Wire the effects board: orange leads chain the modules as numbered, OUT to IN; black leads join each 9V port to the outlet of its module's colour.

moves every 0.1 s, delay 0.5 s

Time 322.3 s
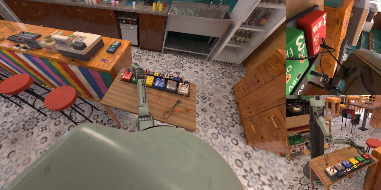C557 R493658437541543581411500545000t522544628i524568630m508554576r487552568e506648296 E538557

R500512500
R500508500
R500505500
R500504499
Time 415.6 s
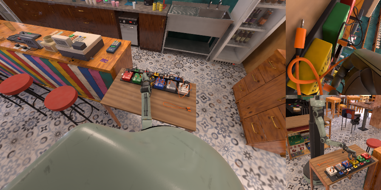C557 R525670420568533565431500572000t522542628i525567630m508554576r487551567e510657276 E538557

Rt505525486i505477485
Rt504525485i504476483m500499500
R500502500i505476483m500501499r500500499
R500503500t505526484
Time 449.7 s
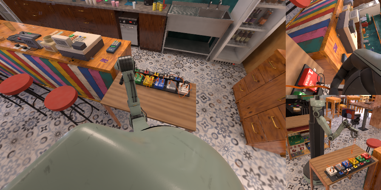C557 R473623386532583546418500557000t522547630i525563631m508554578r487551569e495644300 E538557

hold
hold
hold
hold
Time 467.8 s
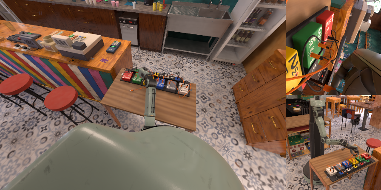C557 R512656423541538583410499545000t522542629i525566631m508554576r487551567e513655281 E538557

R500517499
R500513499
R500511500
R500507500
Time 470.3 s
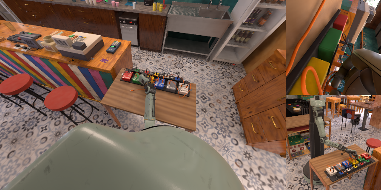C556 R512672423540534585411494545000t520544629i525567632m508554576r487551568e513657277 E538557

R500509500t507523486i506476482m500500501
R500507500t505510495i503489491m500499506r500499505
R501504500t504496499i500506497m500498509r500497508
R501502500t503489501i498512498m500500507r500499507
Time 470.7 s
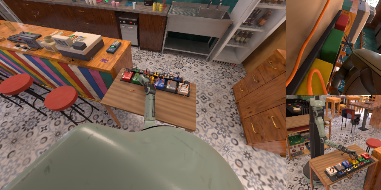C556 R512674423540534585411493545000t519544629i524567633m508554576r487551568e513657277 E538557

R500501499t503487502i498513499m500500507r500499507
Rt501492501i498511500m500500506
Rt500498499i499507500
Rr500500501
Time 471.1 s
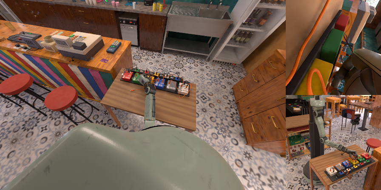C556 R512674423540534585411493545000t519544629i525567632m508553578r487551569e513657277 E538557

Rt500504499i500498500m500500499
Rt501510497i502491498m500500496r500500497
Rt502516494i503484494
Rt501515494i502485494m500500496r500500496
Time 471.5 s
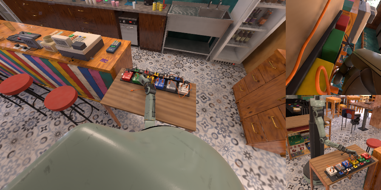C557 R513674422540535585411494545014t523533629i523579630m508552588r487549578e513657276 E538557

Rt499491503i498507504m500500503r500500503
Rt498487504i497514507m500500503
Rt499485504i497517507
Rt499495501i498511503m500500501
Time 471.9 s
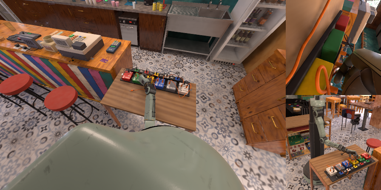C557 R513674422540535585411494544009t523537628i524578629m508552588r487549579e513657276 E538557

Rt500501500
hold
Ri500502500
Ri500501500
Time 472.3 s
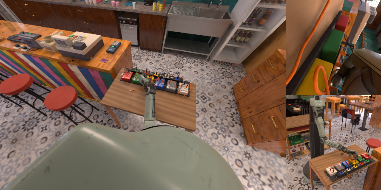C556 R512674422540535585411494544007t523537628i524575630m508552588r487548579e513657276 E538557

R498498499i500499500
R497496497i500499500
R494490493499501501500i500499499
R492483491496502502500i500499499
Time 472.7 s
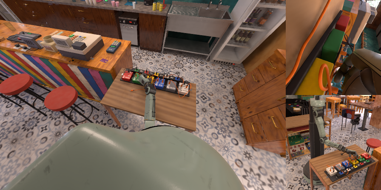C556 R513674422540535585411494544016t522533629i522584632m508552589r487549580e513657276 E538557

R492476491491504504500i500499499
R493469493487506507500i500498500
R493470493484508509500
R493475492482512510500
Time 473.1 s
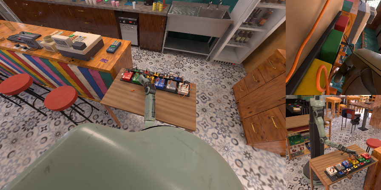C557 R512673421540535585411494544015t522534629i523582632m508552589r487549580e513657275 E538557

R491483490483517511500
R489494488485521512500
R488502486486523513500
R488506486488524514500
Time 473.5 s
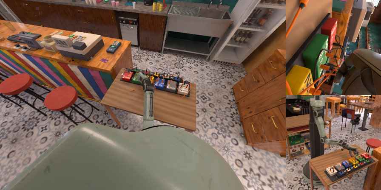C556 R509664417542547578413495550014t522534629i523581631m508552589r487549580e512657277 E538557

R489507486490524514500
R490507485491524515500
R490507485492524516500
R491508485494524517500
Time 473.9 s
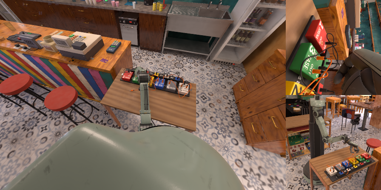C557 R505657411547571552429496570013t522534629i523580631m508552589r487549580e508653286 E538557

R491508484496524518500
R491508483498524518500
R491508483499524518500
R492509482500523517500
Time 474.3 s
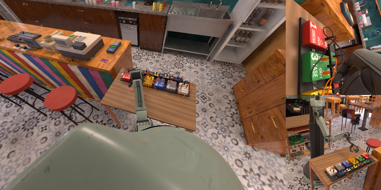C557 R500661403543587522460497591013t522534629i523580631m508552589r487549580e504651290 E538557

R492509481502523517500
R491509481504524518500
R491510480505524517500
R492510480506524516500
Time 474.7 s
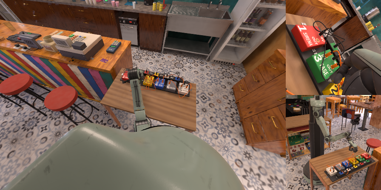C557 R495665395523597504497497600013t522534629i523580631m508552589r487549580e502651289 E538557

R491510480508523515500
R491510480509522514500
R492508482509519512500
R494505488507514508500
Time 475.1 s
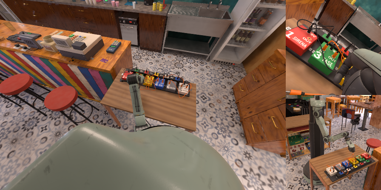C557 R490669387496600503533498594013t522534629i523580631m508552589r487549580e503654282 E538557

R496504494504508504500
R498502498501503502500
hold
R501500500
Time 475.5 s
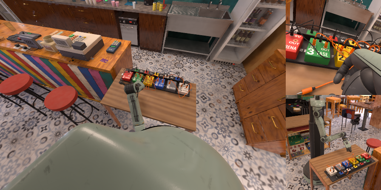C557 R486673379477595520564500577013t522534629i523580631m508552589r487549580e504659268 E538557

hold
hold
hold
hold
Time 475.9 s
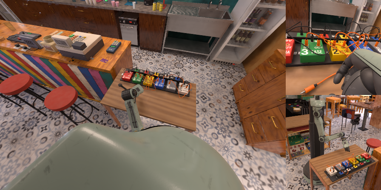C557 R484675376473591530574500567013t522534629i523580631m508552589r487549580e505661262 E538557

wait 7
R501500502500496500500
R503500505500491500500
R506501509500483500500
R508500512500477500500
R510499514501474500500
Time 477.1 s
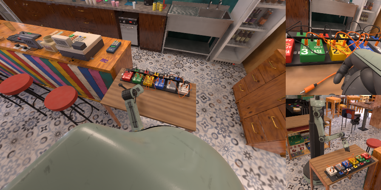C557 R484675376472591530574501567013t522534629i523580631m508552589r487549580e505661262 E538557

R510499515501472500500
R509500516501471500500
R509500515501472500500
R509500515500473501500
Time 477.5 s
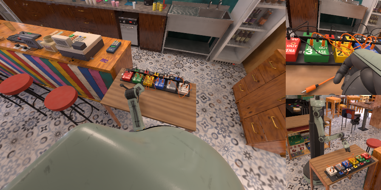C557 R485675378469592525564501577013t522534629i523580631m508552589r487549580e506661262 E538557

R508499514500475501500
R506499510501481500500
R504499506501488500500
R502499503500494500500
